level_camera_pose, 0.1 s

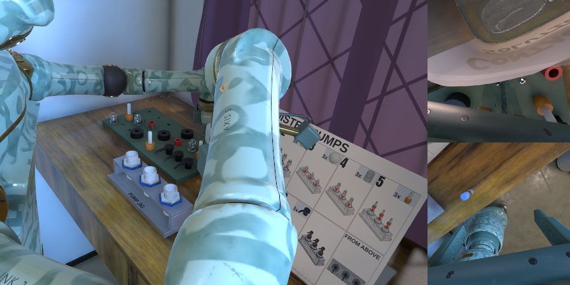R 47 331 373, 0 100 0, 33 0 -94, 110. L 23 582 1012, 0 100 0, 9 0 -100, 10. Base. Camera 614, 4 50 87, 100 -8 0
R512583343500600500533500406110 L506645503500600500509500400010 B500500500

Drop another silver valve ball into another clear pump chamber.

L506644503500600500509500400000
